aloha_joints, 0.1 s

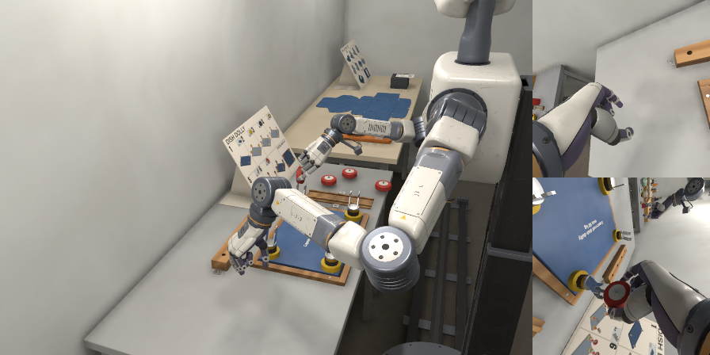R joints 15 39 -26 113 59 -53 -76, 531 -151 153, 66 4 -75, -6 100 0, 37, tips 16 11 124, 16 82 125, 6 45 63, -10 43 56, -22 42 50. L joints 21 60 -28 109 43 -83 59, 491 380 146, -21 -12 -97, -86 -46 25, 30, tips 15 -16 124, 15 -78 125, 6 -44 74, -10 -40 66, -21 -39 59. Torso joints 801. Base. Camera 88 1218 847, 35 -83 -44, -93 -37 -4
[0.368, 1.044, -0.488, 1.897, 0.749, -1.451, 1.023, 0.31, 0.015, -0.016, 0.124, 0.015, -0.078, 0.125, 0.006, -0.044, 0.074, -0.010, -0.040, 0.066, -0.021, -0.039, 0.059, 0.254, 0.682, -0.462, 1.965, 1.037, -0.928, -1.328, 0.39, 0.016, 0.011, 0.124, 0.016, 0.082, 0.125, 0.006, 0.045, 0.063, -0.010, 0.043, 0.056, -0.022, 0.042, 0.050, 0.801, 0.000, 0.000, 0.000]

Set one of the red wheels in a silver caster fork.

[0.368, 1.043, -0.488, 1.896, 0.750, -1.451, 1.023, 0.31, 0.015, -0.016, 0.124, 0.015, -0.077, 0.125, 0.006, -0.044, 0.074, -0.010, -0.041, 0.066, -0.021, -0.039, 0.059, 0.250, 0.682, -0.464, 1.954, 1.041, -0.919, -1.339, 0.23, 0.016, 0.031, 0.122, 0.017, 0.063, 0.123, 0.006, 0.045, 0.063, -0.011, 0.043, 0.056, -0.022, 0.042, 0.051, 0.801, 0.000, 0.000, 0.000]
